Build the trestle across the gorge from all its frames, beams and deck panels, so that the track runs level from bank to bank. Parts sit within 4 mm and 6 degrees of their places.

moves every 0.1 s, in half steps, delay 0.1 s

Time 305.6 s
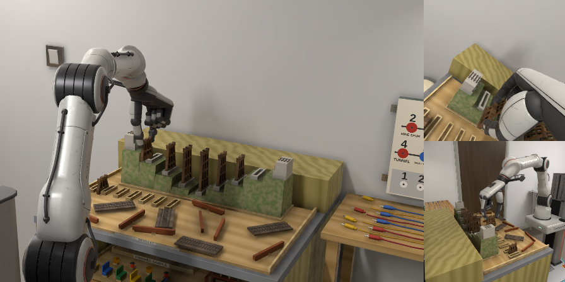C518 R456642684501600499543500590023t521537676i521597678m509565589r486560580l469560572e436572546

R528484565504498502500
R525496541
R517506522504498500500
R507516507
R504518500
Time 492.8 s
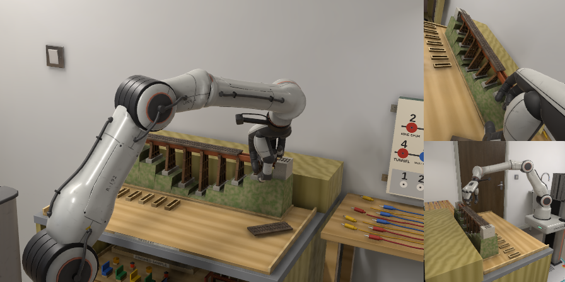C518 R541653630501600501481499598033t523529661i522604662m509562605r486557594l470555585e471576534

R530586450496478502500
R520592465496486500500
R510582481498494500500
R503560490
R499536494
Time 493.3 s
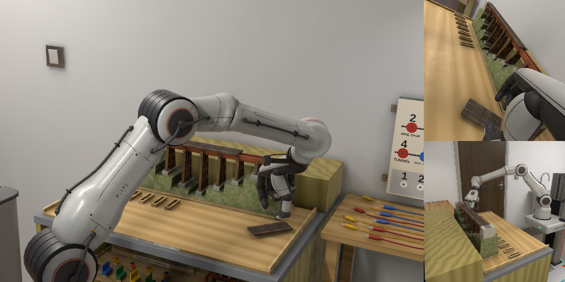C518 R548675618499600500463500593033t522529661i522604662m509562605r486557594l470555585e482583535

R498514498500500498500
hold
hold
hold
hold
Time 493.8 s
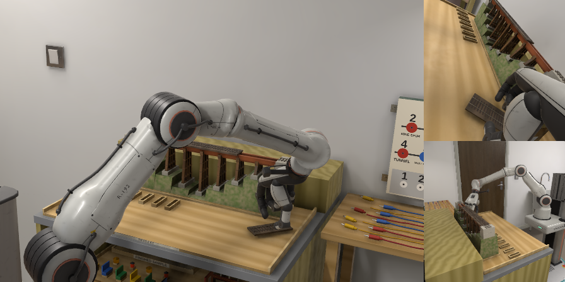C518 R549680617500600499463501593033t522529661i522604662m509562605r486557594l470555585e483584535

hold
hold
R496498500
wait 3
R500510498
R500522498500498500500
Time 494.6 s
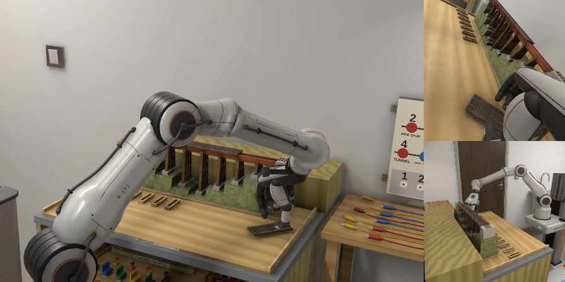C518 R548680618500600499463500593033t522529661i522604662m509562605r486557594l470555585e483584536

R500528498
R500524500t501503495i501498495
R498518500t501505494i501496495
R498510500i501496496
R498506498t500503498i501496499
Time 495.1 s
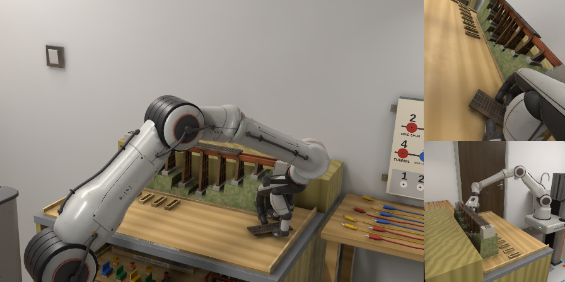C518 R548687618500600499462501592028t524532656i523601657m509562605r486557594l470555585e484586537

R498506498t499497503i500501500
R500506498t499500503i500499500m500500498r500501498l500500498
Rm500499495r500500496l501500496
R498504498t500502499i500497499r500500496
R498502498t500502498m500500495r500500496l501501496
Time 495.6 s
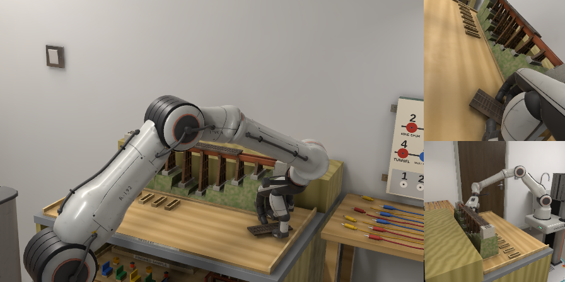C518 R549687618500600499462501593027t523533656i523600657m509562602r486557591l470555582e485586537

Rm500500495r500500496l501501496
Rr500501496l500501497
Rt501504499i501496500m500501497r500501497l500501497
Rm500501498
Rr500502498
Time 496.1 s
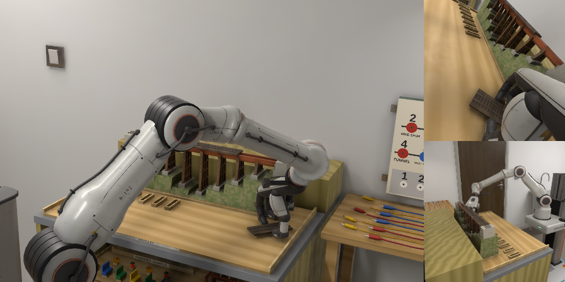C518 R548687618500600500462500593026t523533655i524599656m509562595r486557585l470557577e485586537

R498492498
R498484496
R498476498500500500500
R500472500
R500480500
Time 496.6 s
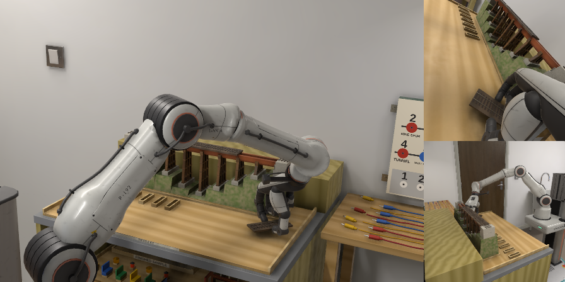C518 R548684618500600499462500593026t524533655i524599657m509562595r486559584l470557576e484585536

hold
hold
hold
R496486498
R492472501500504500500
R479452509500510500500
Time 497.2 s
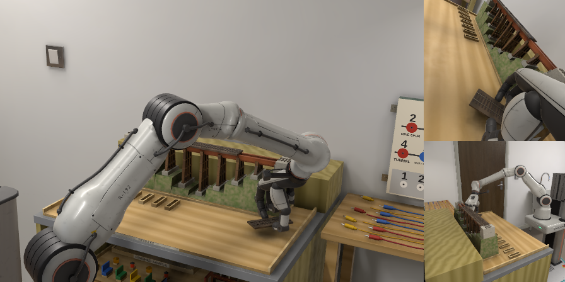C518 R548682618500600499462500593026t524533655i524599657m509562595r486559584l470557576e483585536

R464440518500516500500
R447428527500524500500
R437428532500532500500
R445428541500534498500
R455428548500536498500
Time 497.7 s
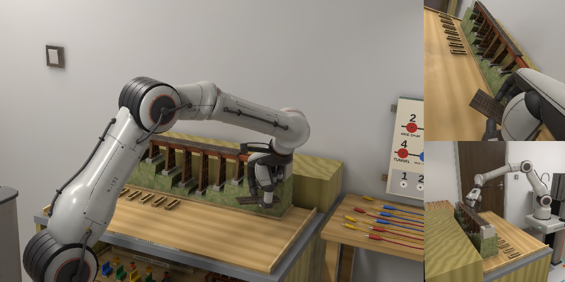C518 R538666623499600499480501598026t524533655i524599657m509562595r486559584l470557576e470575532

R476430553502536500500
R495430557502534500500
R512428563502534500500
R522432568502534500500
R530438569502534498500
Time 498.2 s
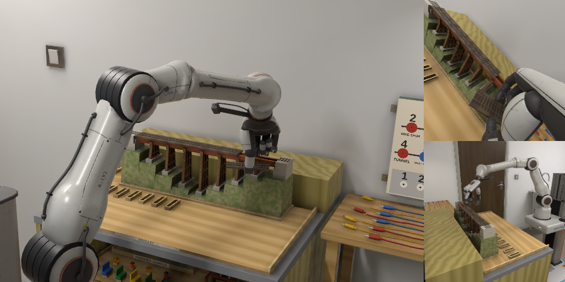C518 R533647639499600499514501599026t524533655i524599657m509562595r486559584l470557576e462571533

R532448569502536498500
R527484559502530498500
R521522544502522498500
R513536525502514498500
R505528505
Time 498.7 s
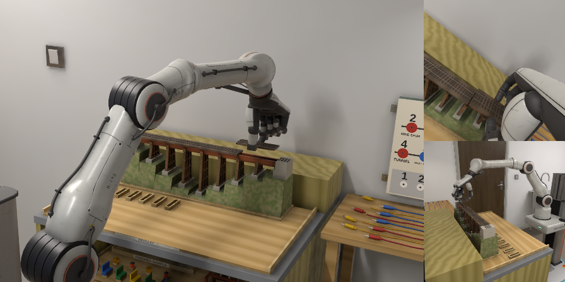C518 R541640656500600499542501591026t524533655i524599657m509562595r486559584l470557576e466578544

R500514496
R500506496
R500500498
hold
R500498498502500500500
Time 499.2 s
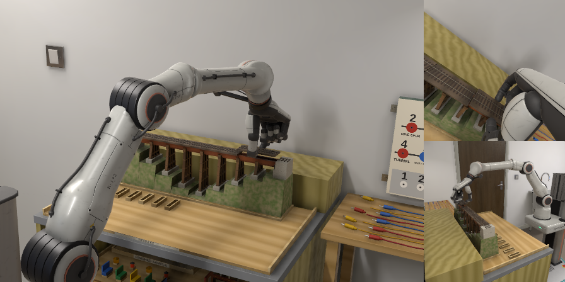C518 R542644657500600500544500590026t524533655i524599657m509562595r486559584l470557576e466579545

R500502498504500498500
R502504498506498497500
R502508500
R502512502502500500500
R500514502
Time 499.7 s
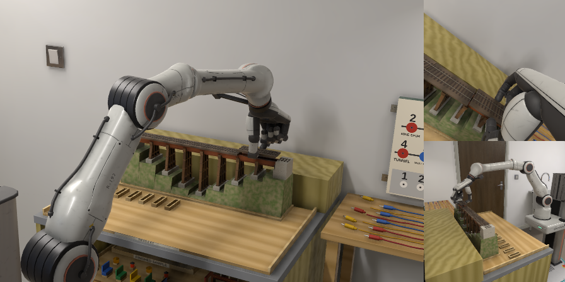C518 R542645657502600503543497590026t524533655i524599657m509562595r486559584l470557576e466578544

R500512502
R500508500
R500508498
hold
hold
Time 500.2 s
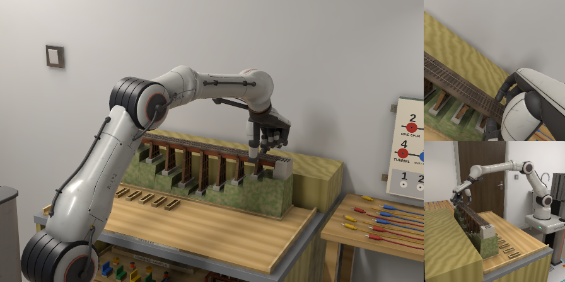C518 R542649658502600503543497590026t524533655i524599657m509562595r486559584l470557576e466578544

Rt501502499i500498499
R500498498t500501500i500499500
Rt500499500i500501500
Rt500499500i500501500
Rt500498500i500502500
Rt499497502i499502501
Rt499496505i499504505m500500502r500500502l500500501
Rt498498505i499503505m500499506r500498504l501498503
R498496498t498499503m500499508r500498507l501497504
R498486498m500500507r500499506l501498504
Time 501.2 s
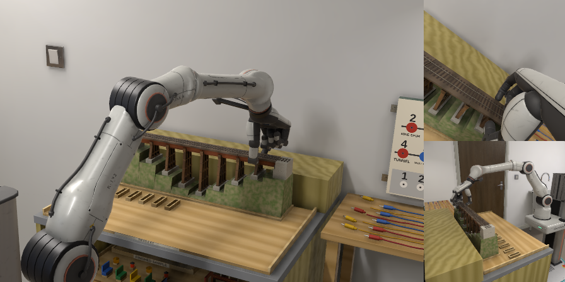C518 R543649658502600503543497590034t523528659i523604661m509562597r486558586l470557578e466578544

R497476494r500500503
R494458485t501500500m500500502r499500503l500500502
R488444471l500500502
R482434454498500502500m500500501
R475432443496500502500l500501502
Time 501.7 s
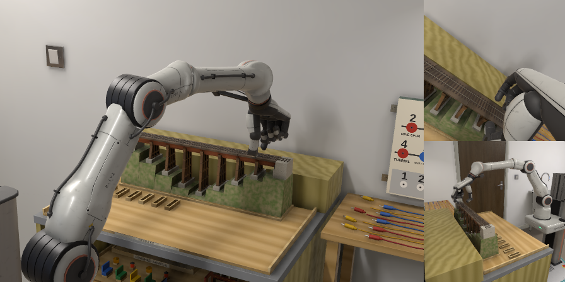C518 R541641655502600503543496590033t522529660i523604662m509562605r486557593l470554583e464576541

R473440441494500503500
R476452449494500503500
R484476464i499500500
R489494477
hold
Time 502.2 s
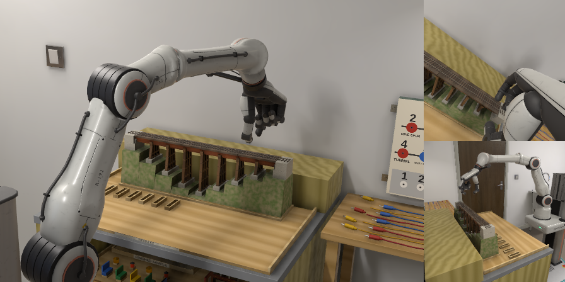C518 R536627642501600501543499590033t523529660i522604662m509562605r486557594l469555585e457569532

hold
hold
hold
R500498496
hold
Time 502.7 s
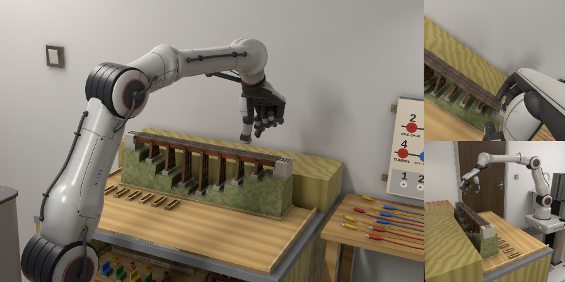C518 R535627641500600500543500590033t523529660i522604662m509562605r486557594l469555585e457569531

hold
hold
hold
hold
hold
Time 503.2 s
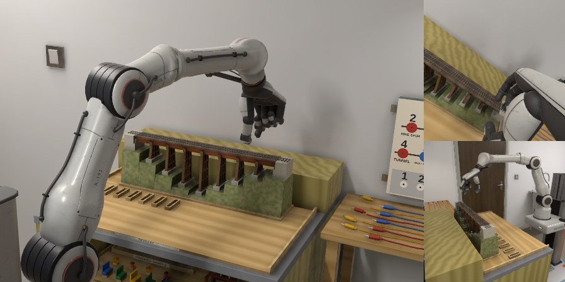C518 R535627641500600500543500590033t523529660i522604662m509562605r486557594l469555585e457569531

done
